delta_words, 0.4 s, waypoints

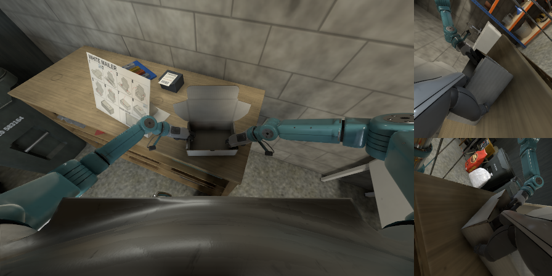R 135 616 323, 2 95 30, -100 4 -6, 3, tips 14 36 124, 20 54 125, 4 54 125. L -101 620 357, 20 95 24, -98 20 1, 4, tips 15 -45 121, 21 -64 123, 5 -65 123. Base. Head 0 60. Camera 641, 0 86 51, 100 0 0

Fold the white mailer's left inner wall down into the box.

R down 4 near 1 tipaway 0 close 3t503528487i499480490m500496498 L left 1 up 1 cw 1 tipright 4 close 4t503481491i500510497m500504499 B500500500
